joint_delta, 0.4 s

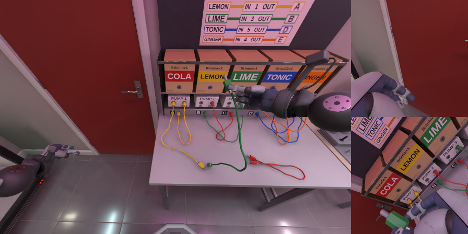R joints 154 74 70 134 49 -3 70, 448 -155 446, 41 91 -3, 74 -35 -57, 6, tips 16 26 104, 13 52 106, 6 37 52, -9 36 46. L joints 128 112 72 139 70 30 -3, 402 410 189, 53 -37 -77, -57 -82 0, 16, tips 13 -19 104, 13 -60 105, 6 -36 63, -8 -34 55. Torso joints 812. Base. Head 0 45. Camera 133 0 648, 71 0 -71, 0 -100 0

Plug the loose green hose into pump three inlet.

R498524636477615558545494t500511497i502487496m500500501r500500500 L500499500500500500500500t500500500i500500500m500499499r500500500 B500500500
